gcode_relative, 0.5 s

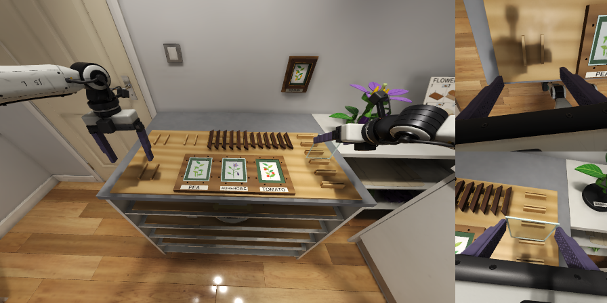R 607 -361 148, 69 0 -72, -1 -100 -1, 99. L 512 354 124, -10 -1 -99, 11 -99 0, 115. Base. Head 3 43. Camera 153 3 502, 73 3 -68, 4 -100 0

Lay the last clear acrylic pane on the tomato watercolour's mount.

T1 G91 G1 X-4.4 Y99.3 Z21.9 A10.4 B0.9 C-10.2 S89.8
